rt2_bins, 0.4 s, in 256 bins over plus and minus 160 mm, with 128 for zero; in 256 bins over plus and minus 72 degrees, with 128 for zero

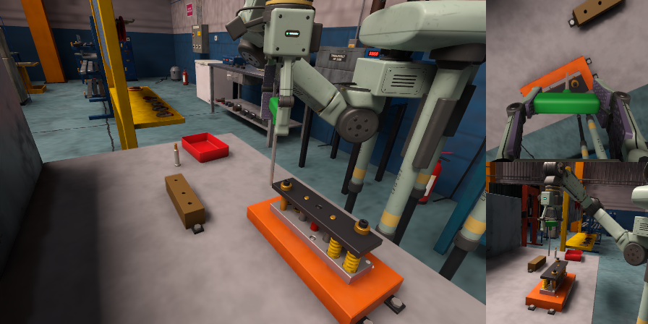R 477 353 256, 0 1 -100, 14 -99 -1, 74. Base. Camera 497 738 364, 8 -89 -45, -99 -10 3

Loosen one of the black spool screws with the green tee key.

0 63 161 134 128 128 112 123 128 128 128
